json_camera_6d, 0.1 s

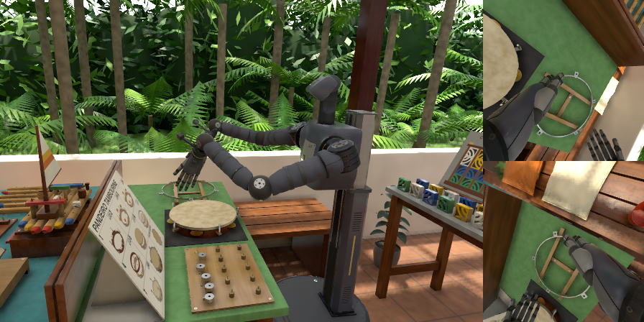R -244 -17 1653, -22 58 -79, -40 68 61, 30, tips 55 104 74, 27 143 96, 4 153 102, -17 142 101, -39 123 85. L -246 29 1483, -20 11 97, 41 -89 19, 30, tips 55 -104 75, 26 -143 97, 4 -155 100, -18 -145 98, -39 -121 88. Base. Camera 581, 4 -96 -26
{"right": {"position": [-0.244, -0.017, 1.653], "rotation": [-0.889, -0.451, -0.080, -0.401, 0.681, 0.613], "gripper": 0.030, "thumb": [0.055, 0.104, 0.074], "index": [0.027, 0.143, 0.096], "middle": [0.004, 0.153, 0.102], "ring": [-0.017, 0.142, 0.101], "little": [-0.039, 0.123, 0.085]}, "left": {"position": [-0.246, 0.029, 1.483], "rotation": [-0.890, -0.436, -0.133, 0.410, -0.893, 0.185], "gripper": 0.030, "thumb": [0.055, -0.104, 0.075], "index": [0.026, -0.143, 0.097], "middle": [0.004, -0.155, 0.100], "ring": [-0.018, -0.145, 0.098], "little": [-0.039, -0.121, 0.088]}, "base": [0.000, 0.000, 0.000]}

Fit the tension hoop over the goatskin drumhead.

{"right": {"position": [-0.245, -0.013, 1.654], "rotation": [-0.889, -0.451, -0.079, -0.400, 0.681, 0.613], "gripper": 0.030, "thumb": [0.055, 0.104, 0.075], "index": [0.027, 0.143, 0.096], "middle": [0.005, 0.153, 0.103], "ring": [-0.018, 0.145, 0.097], "little": [-0.040, 0.122, 0.086]}, "left": {"position": [-0.246, 0.033, 1.483], "rotation": [-0.889, -0.436, -0.137, 0.409, -0.893, 0.186], "gripper": 0.030, "thumb": [0.055, -0.104, 0.075], "index": [0.027, -0.143, 0.097], "middle": [0.004, -0.155, 0.100], "ring": [-0.018, -0.144, 0.097], "little": [-0.040, -0.123, 0.085]}, "base": [0.000, 0.000, 0.000]}
